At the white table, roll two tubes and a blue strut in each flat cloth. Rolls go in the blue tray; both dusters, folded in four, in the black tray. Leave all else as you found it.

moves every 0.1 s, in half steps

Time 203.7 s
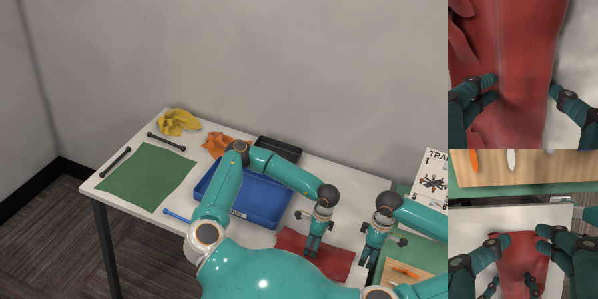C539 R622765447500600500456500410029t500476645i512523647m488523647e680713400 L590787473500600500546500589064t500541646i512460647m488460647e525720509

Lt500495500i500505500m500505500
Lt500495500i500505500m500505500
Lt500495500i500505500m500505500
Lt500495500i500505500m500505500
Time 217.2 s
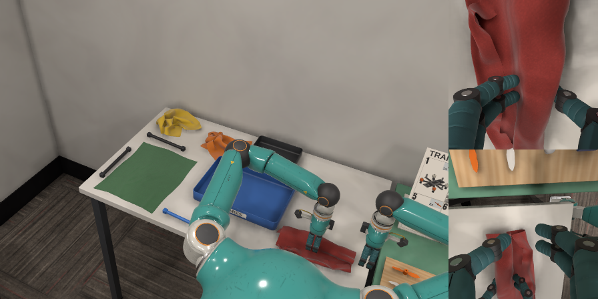C539 R622765447500600500456500410029t500476645i512523647m488523647e680713400 L590785473500600500546500589034t500539645i512487646m488489647e525719509

hold
hold
hold
hold
hold
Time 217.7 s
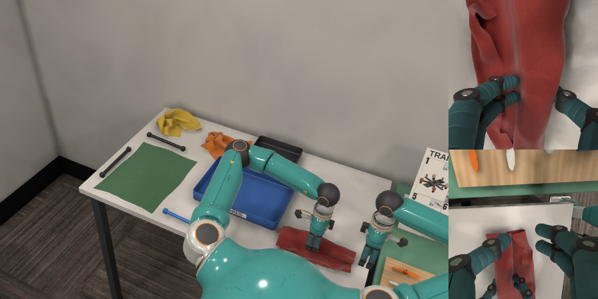C539 R622765447500600500456500410029t500476645i512523647m488523647e680713400 L590785473500600500546500589034t500539645i512488646m488489647e525719509

Lt500494499
hold
hold
hold
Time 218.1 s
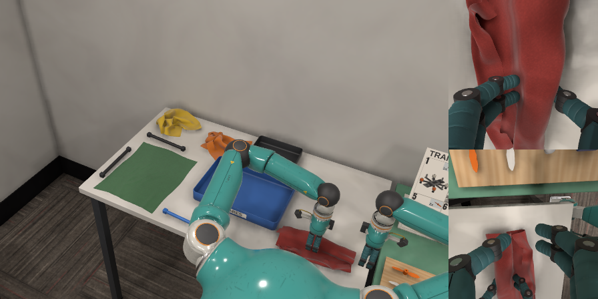C539 R622765447500600500456500410029t500476645i512523647m488523647e680713400 L590785473500600500546500589033t500539645i512488646m488489647e525719509

hold
hold
hold
hold
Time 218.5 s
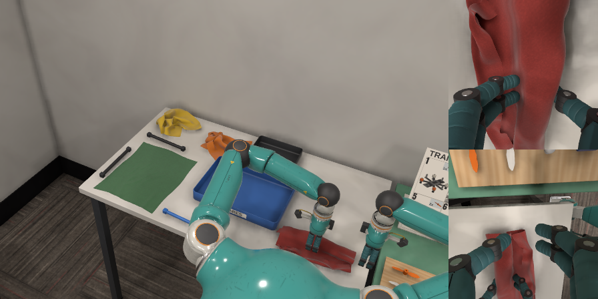C539 R622765447500600500456500410029t500476645i512523647m488523647e680713400 L590785473500600500546500589033t500539645i512488646m488489647e525719509

hold
hold
hold
hold
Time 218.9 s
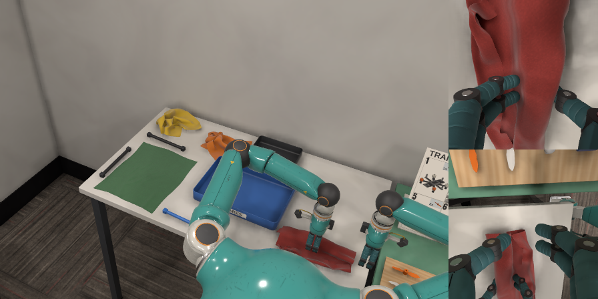C539 R622765447500600500456500410029t500476645i512523647m488523647e680713400 L590785473500600500546500589033t500539645i512488646m488489647e525719509

hold
hold
hold
hold
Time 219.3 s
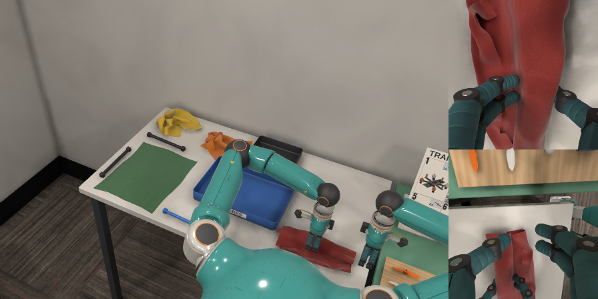C539 R622765447500600500456500410029t500476645i512523647m488523647e680713400 L590785473500600500546500589033t500539645i512488646m488489647e525719509

L499504502t500494500i500502500m500503499
L501506504t500495500i500494501m500494500
L501506504498498501500i500484501m500483500
L501506504495498503500i500481500m500480499
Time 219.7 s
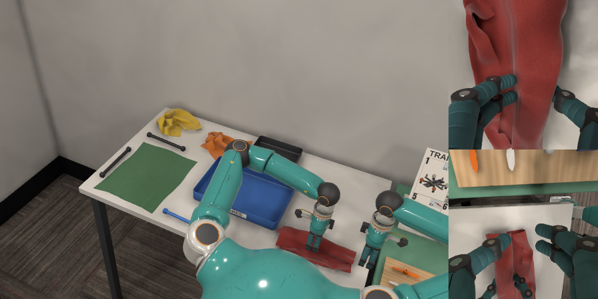C539 R622765447500600500456500410029t500476645i512523647m488523647e680713400 L590786474500600500545500589037t500536645i512482647m488483647e524719509

L502504507495500503500i500483499m500483499
L502500507495500503500t500498501i500491500m500491500
L503500505t500499500i500497500
L503500505498500501500
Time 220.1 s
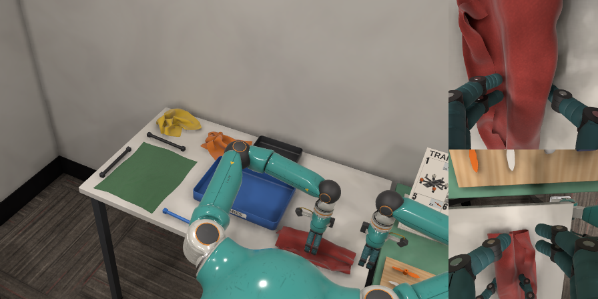C539 R622765447500600500456500410029t500476645i512523647m488523647e680713400 L591786475498600497545504589049t500533646i512466647m488467647e524720510

L503500505496500501500t500501500
L502500507496500501500
L502500507498500501500
hold
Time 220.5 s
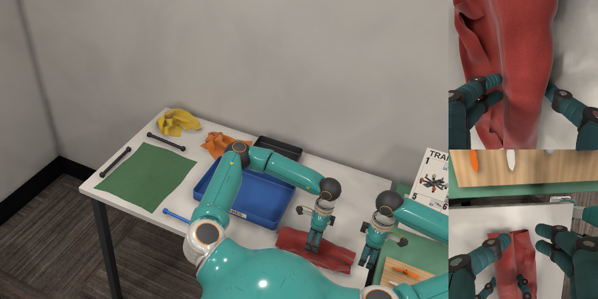C539 R622765447500600500456500410029t500476645i512523647m488523647e680713400 L591786476497600494545507589050t500534645i512467647m488467647e524721510

L502500501499500502500
hold
hold
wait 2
L500502500
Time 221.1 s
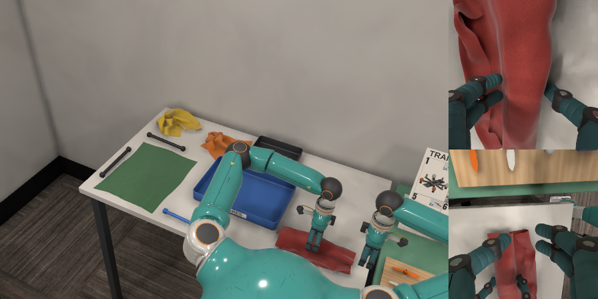C539 R622765447500600500456500410029t500476645i512523647m488523647e680713400 L591786476496600494545507589050t500534645i512467647m488467647e525721510

L500504500
L500504500
L500504500
L500504500
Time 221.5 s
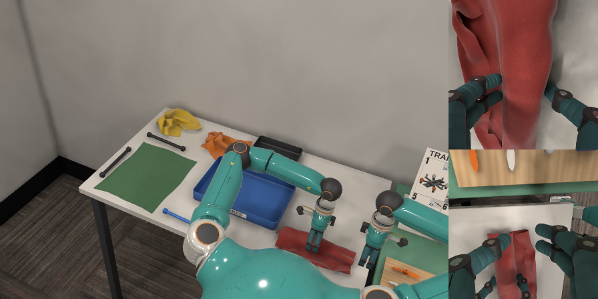C539 R622765447500600500456500410029t500476645i512523647m488523647e680713400 L591787476496600494545507589050t500534645i512467647m488467647e525721510

L500504500
L500504500
L500506500
L500508500
Li500501500
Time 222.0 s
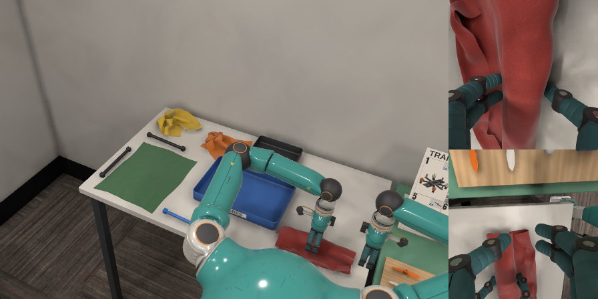C539 R622765447500600500456500410029t500476645i512523647m488523647e680713400 L591787476497600494545507589050t500534645i512467647m488467647e525721510

L500510500
L500500500500500500500
hold
hold
hold
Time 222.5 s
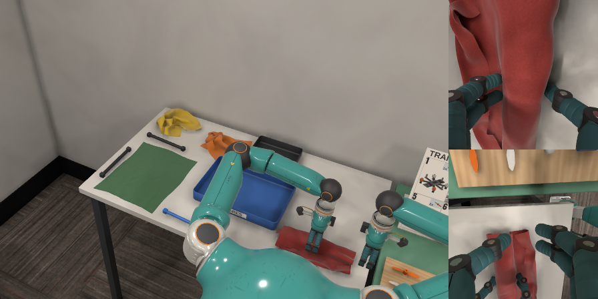C539 R622765447500600500456500410029t500476645i512523647m488523647e680713400 L591787476497600495545506589050t500534645i512467647m488467647e525721510

hold
hold
L500502500498500501500t500496500i500504500m500504500
Lt500495500i500505500m500505500
Li500505500m500505500
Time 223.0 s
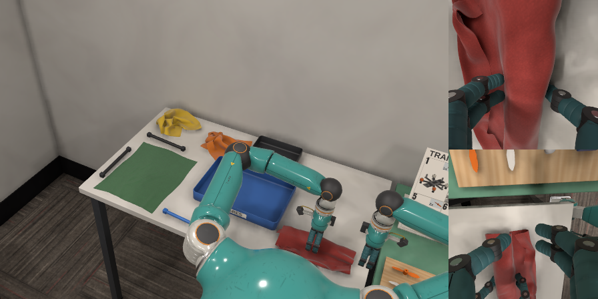C539 R622765447500600500456500410029t500476645i512523647m488523647e680713400 L591787476497600494545507589045t500532645i512470647m488470647e525722510

Lt500495500i500505500m500505500
Lt500495500i500505500m500505500
Lt500495500i500506500m500505500
Lt500495500i500506500m500505500
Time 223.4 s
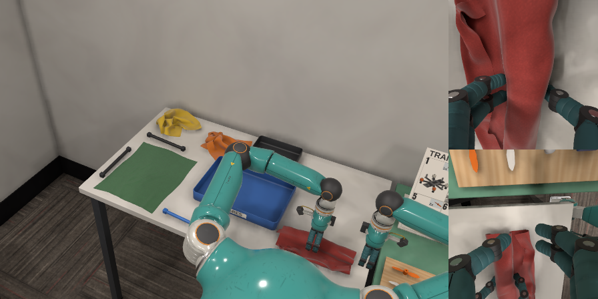C539 R622765447500600500456500410029t500476645i512523647m488523647e680713400 L591787476497600494545507589040t500530646i512472647m488474647e525722510

Lt500497500m500506500
Lt500499499i500507499m500506499
Li500503499m500507499
Lt500494498i500505498m500505498
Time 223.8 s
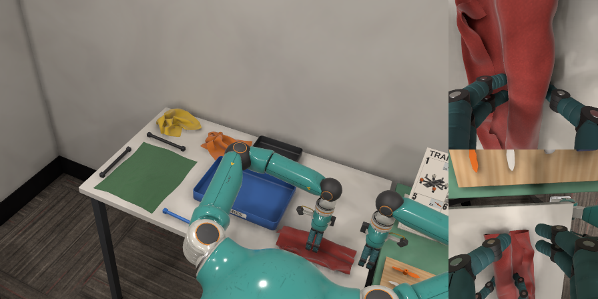C539 R622765447500600500456500410029t500476645i512523647m488523647e680713400 L591787476496600494545507589040t500532646i512473647m488476647e525722510

Lt500486497i500510497m500509497
Lt500479494i500516495m500515495
Lt500476493i500517495m500516495
L500502500t500477493
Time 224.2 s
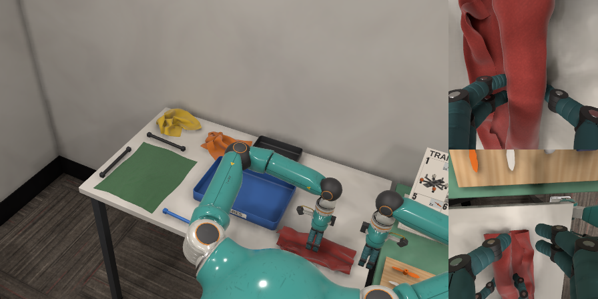C539 R622765447500600500456500410029t500476645i512523647m488523647e680713400 L591787476496600493545507589036t500529645i512475646m488477646e525721510

hold
L499512502500500500500t500485495i500513497m500512497
Lt500490497i500509499m500507499
Lt500495499i500506500m500505500
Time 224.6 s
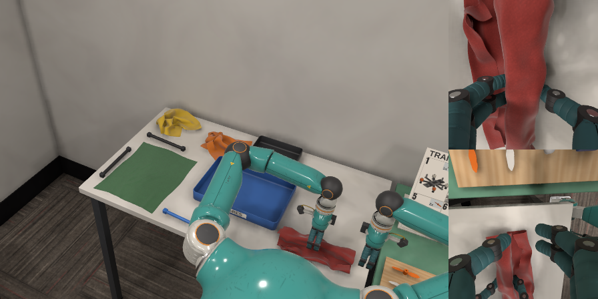C539 R622765446500600500456500410029t500476645i512523647m488523647e680713400 L592785476497600492545508589031t500525644i512476646m488478645e525721510

Lt500498500i500504500m500503501
hold
Lm500504500
hold
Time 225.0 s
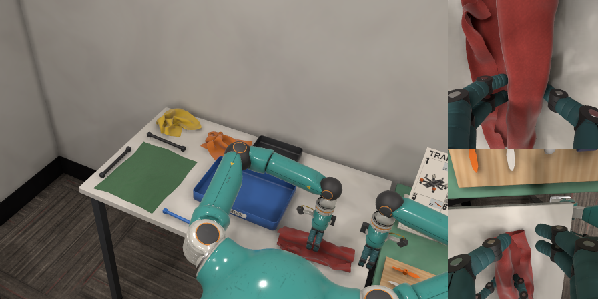C539 R622765447500600500456500410029t500476645i512523647m488523647e680713400 L592786476497600493545508589037t500529645i512474647m488476647e525721510

L498508501t500492498m500507498
Lt500491498i500508498
Lt500490498m500508498
Lt500489498i500509498m500509498
Lt500489497
Lt500488497i500510498m500510498
Lt500487496i500511497m500511497
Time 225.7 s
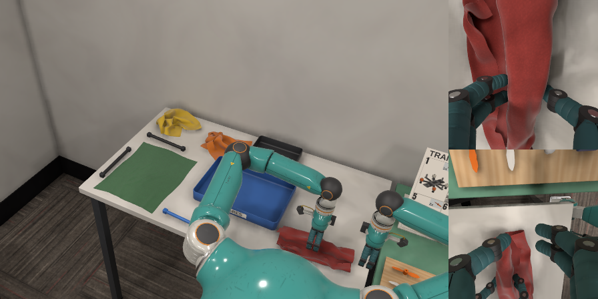C539 R622765447500600500456500410029t500476645i512523647m488523647e680713400 L592786476497600493545508589034t500527645i512475646m488477646e525721510

Lt500487496m500511497
Lt500490497i500508498m500508498
Lt500495499i500505500m500504500
Li500504500
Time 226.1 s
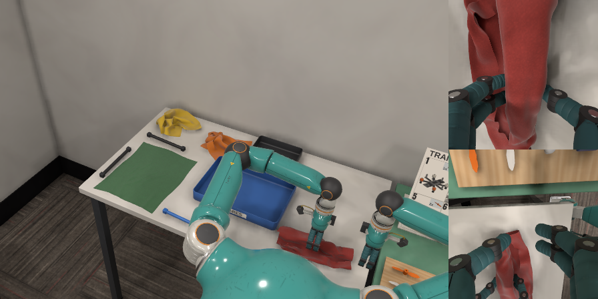C539 R622765447500600500456500410029t500476645i512523647m488523647e680713400 L592786476497600493545507589035t500528645i512475646m488477646e525721510

hold
Li500506499
Lt500492499m500507499
Li500507498
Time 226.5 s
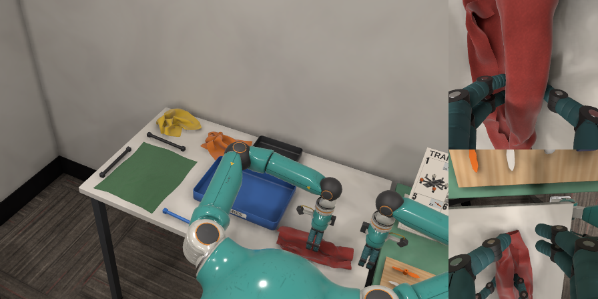C539 R622765447500600500456500410029t500476645i512523647m488523647e680713400 L592786476497600493545507589036t500529645i512475647m488476647e525721510

Lt500491498i500508498m500508498
Lt500489497i500509498
Lt500488497m500509498
Li500510498
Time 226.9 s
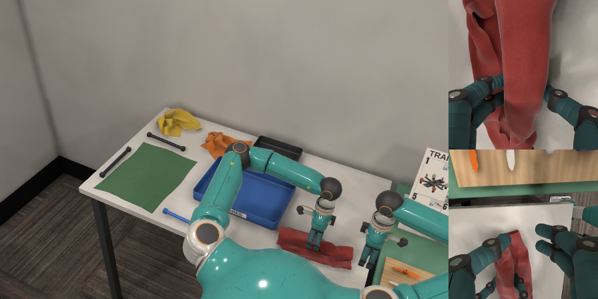C539 R622765447500600500456500410029t500476645i512523647m488523647e680713400 L592786476497600493545507589035t500528645i512475646m488477646e525721510

Lt500487497m500510498
Lt500487496i500511497m500510497
Lt500486496m500511497
Lt500485496i500512497m500512497
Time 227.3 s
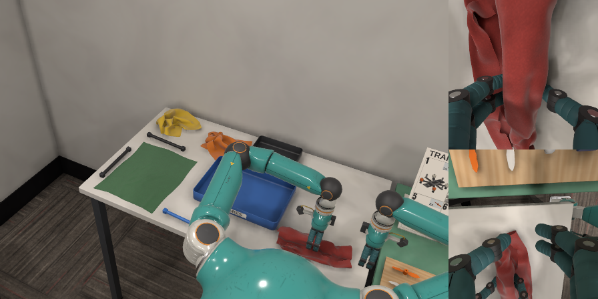C539 R622765447500600500456500410029t500476645i512523647m488523647e680713400 L592786476497600493545507589034t500527645i512475646m488477646e525721510

Li500513497m500513497
Lt500484495m500513496
Lt500483495i500514496m500514496
Lt500482494i500515496m500514496
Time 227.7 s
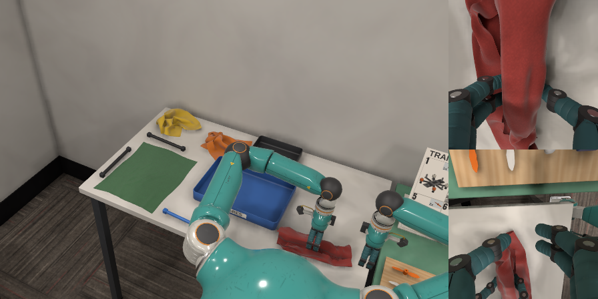C539 R622765447500600500456500410029t500476645i512523647m488523647e680713400 L592786476497600493545507589033t500527645i512476646m488477646e525721510

Lt500481494m500515496
Li500515496
L499506502i500514496
L500494500t500491498i500509498m500509498
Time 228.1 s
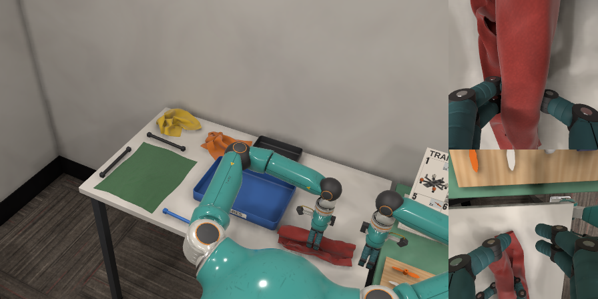C539 R622765447500600500456500410029t500476645i512523647m488523647e680713400 L591787476497600493545508589011t500514642i512486644m488487644e525722510

L500492500t500492498i500508498m500508498
L500490500t500491497i500509498m500509498
L500488500t500489496i500510497m500510497
L500484500t500488495i500510497m500510497
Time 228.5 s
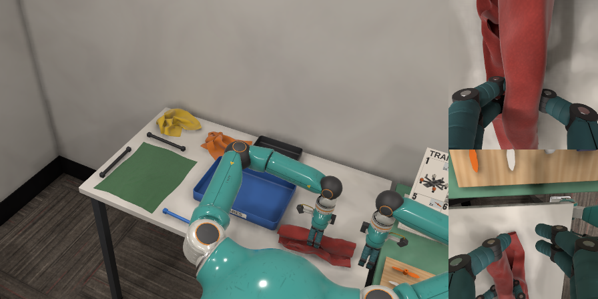C539 R622765447500600500456500410029t500476645i512523647m488523647e680713400 L591785476496600493545508589005t500512642i512489644m488490644e524721510

L500482500i500510497m500511496
L500480500t500490496i500509497m500509497
L500478500t500493498m500507498
L500476500t500492497i500507498m500508498
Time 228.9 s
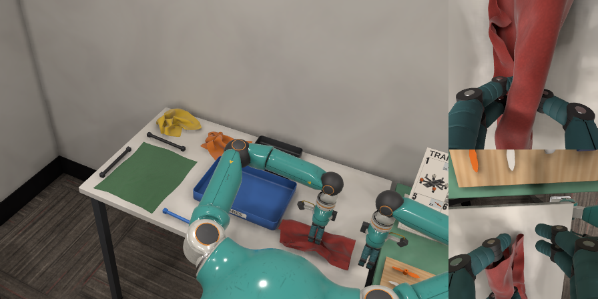C539 R622765447500600500456500410029t500476645i512523647m488523647e680713400 L591781476497600493545507589000t500509642i512493644m488493644e524718509

L500474500t500490496i500508497m500509497
L500470500t500489495i500509496m500510496
L500468500i500510496
L500468500t500488495m500510496
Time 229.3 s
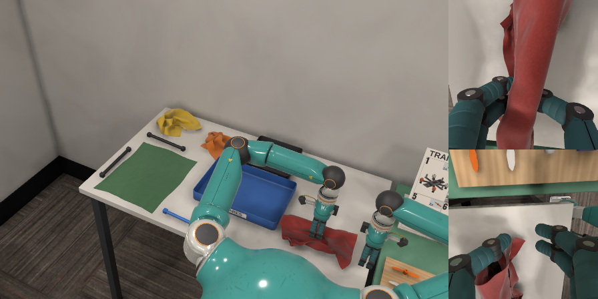C539 R622765447500600500456500410029t500476645i512523647m488523647e680713400 L591774476497600493545507589000t500509642i512493644m488494645e524715509

L500466500
L501462498
L501460498t500488494i500511496m500511495
L500460500
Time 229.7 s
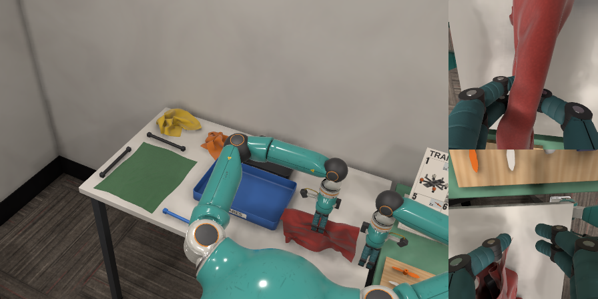C539 R622765447500600500456500410029t500476645i512523647m488523647e680713400 L591766476497600493545507589000t500508643i512493645m488494645e524712508

L500462500t500487494
L500466500i500511495m500512495
L500472500
L500480500
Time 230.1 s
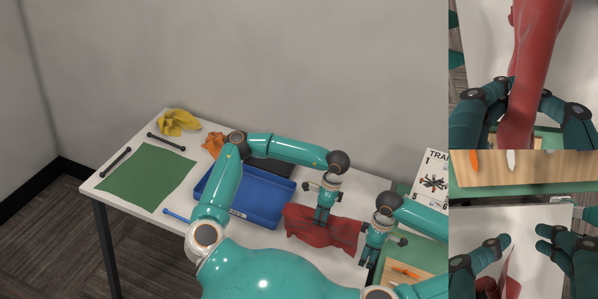C539 R622765447500600500456500410029t500476645i512523647m488523647e680713400 L591759476497600493545507589000t500508643i512494645m488495645e523708507

L500490500t500486493
L500496500
Li500512495m500512494
hold
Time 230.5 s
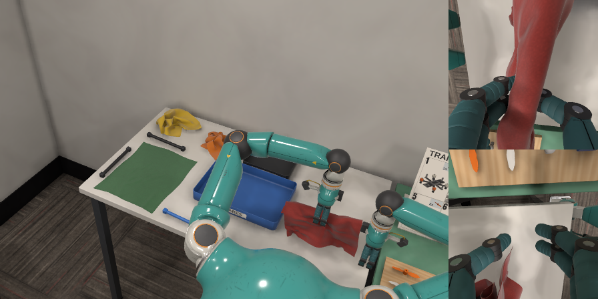C539 R622765447500600500456500410029t500476645i512523647m488523647e680713400 L591758476497600493545507589000t500508643i512494645m488495645e523707506

hold
hold
hold
hold
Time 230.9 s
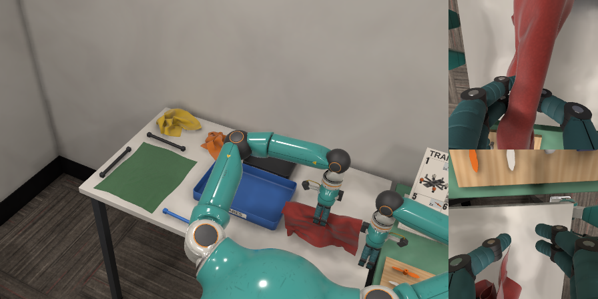C539 R622765447500600500456500410029t500476645i512523647m488523647e680713400 L591758476497600493545507589000t500508643i512494646m488495645e523707506

hold
hold
hold
hold
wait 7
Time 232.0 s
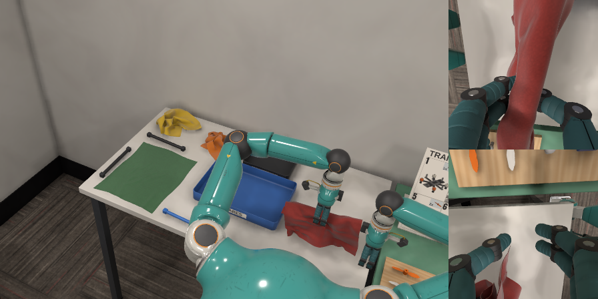C539 R622765447500600500456500410029t500476645i512523647m488523647e680713400 L591758476497600493545507589000t500508643i512494646m488495645e523707506

hold
L495496509
L490494520
L487494525
L484494527502498499500
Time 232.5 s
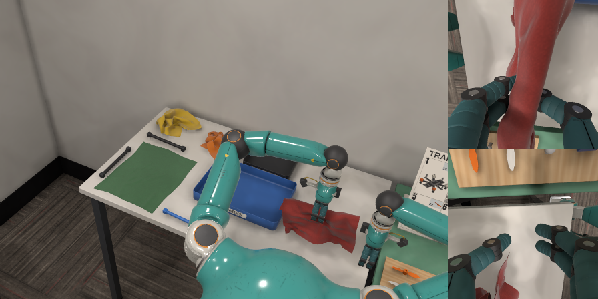C539 R622765447500600500456500410029t500476645i512523647m488523647e680713400 L590758479497600493544507589000t500508643i512494646m488495645e521708507

L483494531
L482492532
L482492534
L479492536502498501500
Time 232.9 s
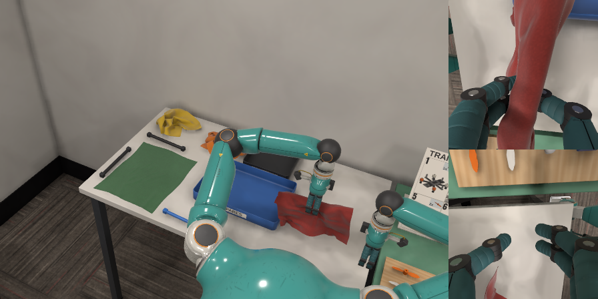C539 R622765447500600500456500410029t500476645i512523647m488523647e680713400 L586756486497600494544506590000t500508643i512494646m488495645e516708509

L476492539
L476492541502498501500
L478494542502498499500
L476496541502498499500
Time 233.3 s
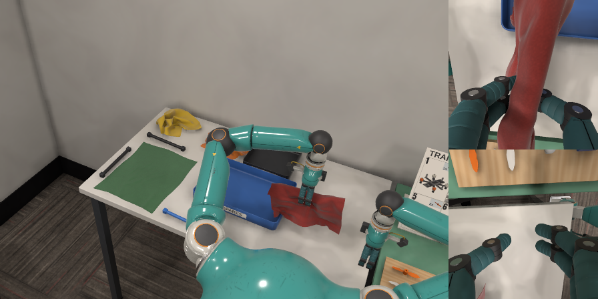C539 R622765447500600500456500410029t500476645i512523647m488523647e680713400 L581755495498600496542505590000t500508643i512494646m488495645e509708510

L473496542e466498503
L473496544502498501500e468496501
L473496544
L470498546502498501500
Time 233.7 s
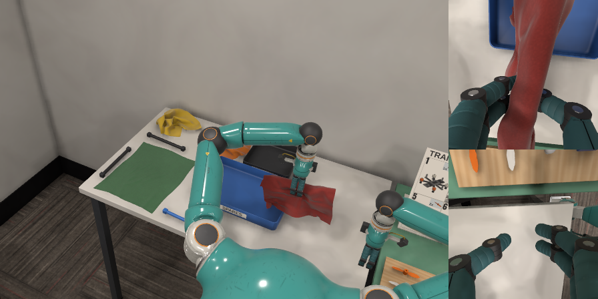C539 R622765447500600500456500410029t500476645i512523647m488523647e680713400 L576754503498600497541504591000t500508643i512494645m488495645e503708511

L470500546
L470500548502496499500
L470500548
L470500546
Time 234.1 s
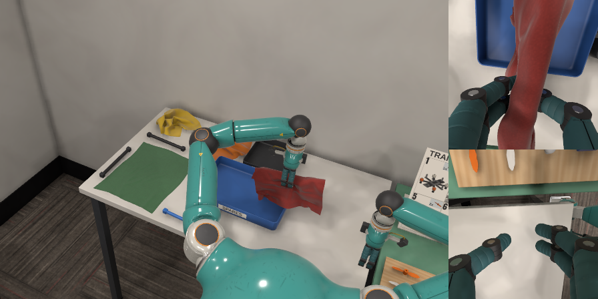C539 R622765447500600500456500410029t500476645i512523647m488523647e680713400 L569754515499600498539503592000t500508643i512494645m488495645e496709511

L470500546500498500500
L470502546
L468502545502498501500
L468502545
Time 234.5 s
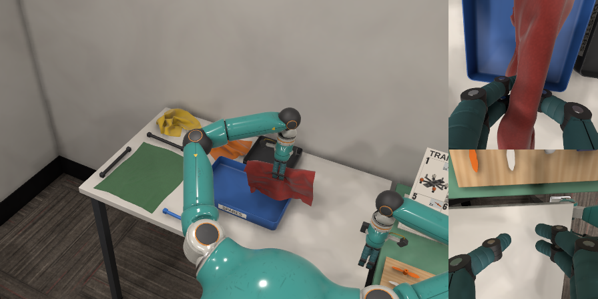C539 R622765447500600500456500410029t500476645i512523647m488523647e680713400 L563754525499600498538502592000t500508643i512494645m488495645e491711511

L469502543502498501500
L471504542
L471504544502498499500
L471504542
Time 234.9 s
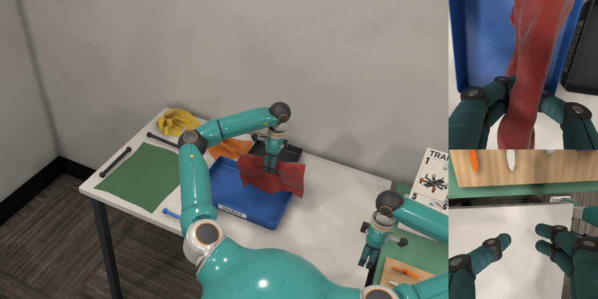C539 R622765447500600500456500410029t500476645i512523647m488523647e680713400 L556755534499600499537501593000t500508643i512494645m488495645e487712511

L472504540
L473506538500498500500
L473506536
L474506534502498501500
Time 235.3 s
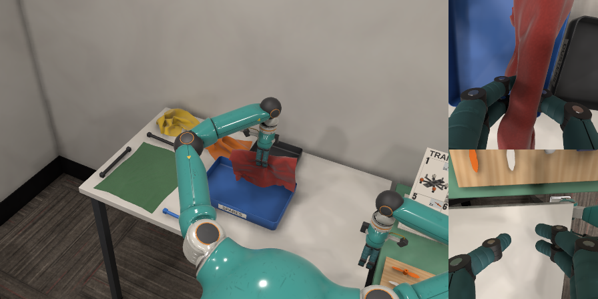C539 R622765447500600500456500410029t500476645i512523647m488523647e680713400 L551756543500600499536501593000t500508643i512494645m488495645e485714511

L476506533502498501500
L477506529
L478506527502498501500e494496498
L480504526
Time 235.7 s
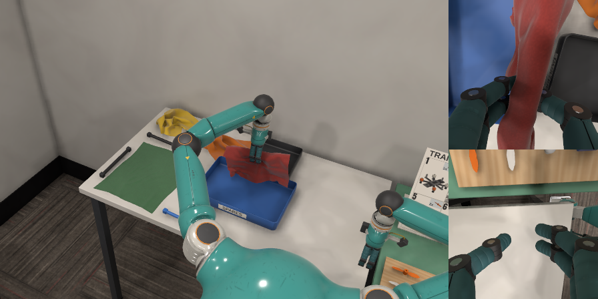C539 R622765447500600500456500410029t500476645i512523647m488523647e680713400 L545758549499600500535501594000t500508643i512494645m488495645e483714511

L483504524
L484506520501498498500
L490504512
hold
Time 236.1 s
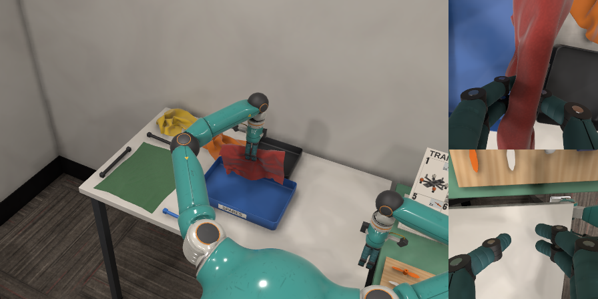C539 R622765447500600500456500410029t500476645i512523647m488523647e680713400 L542759554500600500534500594000t500508643i512494645m488495645e482715511

hold
L500498500
hold
hold
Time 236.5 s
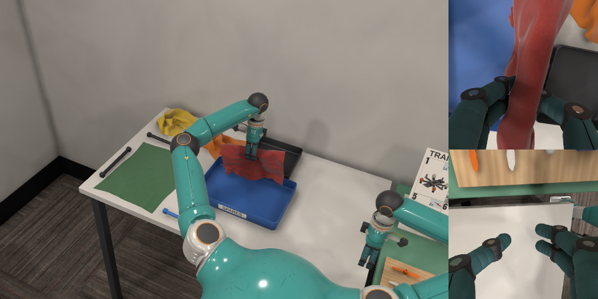C539 R622765447500600500456500410029t500476645i512523647m488523647e680713400 L542759554500600500534500594000t500508643i512494645m488495645e482715511

hold
hold
hold
hold
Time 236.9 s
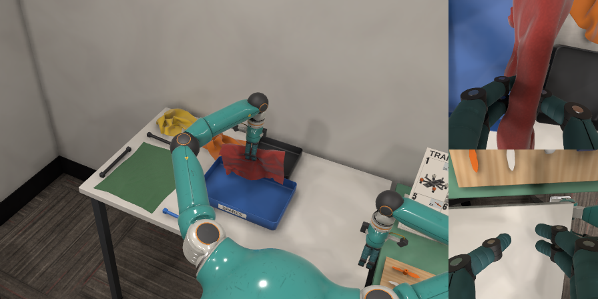C539 R622765447500600500456500410029t500476645i512523647m488523647e680713400 L542759554500600500534500594000t500508643i512494645m488495645e482715511

hold
hold
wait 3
L501504498
L501510496499502502500
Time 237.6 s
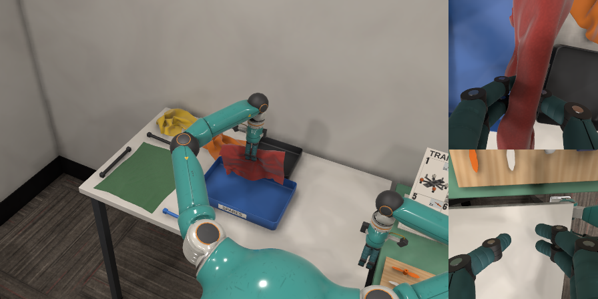C539 R622765447500600500456500410029t500476645i512523647m488523647e680713400 L542760553500600500534500594000t500508643i512494645m488495645e482715511

L502514494
L502516492
L502516494
L500518494500502500500
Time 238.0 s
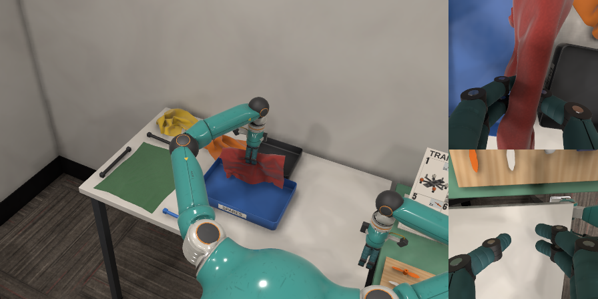C539 R622765447500600500456500410029t500476645i512523647m488523647e680713400 L543763552500600500535500594000t500508643i512494645m488495645e481716511

L500520492
L500520492
L499522489
L497522489
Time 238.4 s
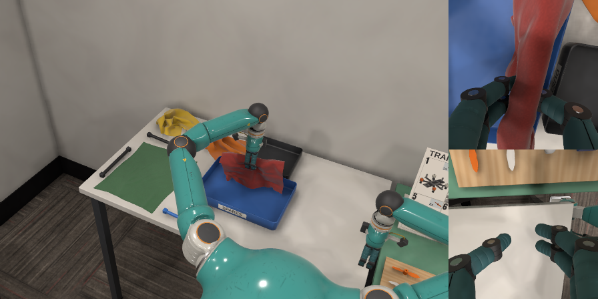C539 R622765447500600500456500410029t500476645i512523647m488523647e680713400 L542768550499600500536500593000t500508643i512494645m488495645e479718511

L497522489
L497522489
L493520488
L493516488
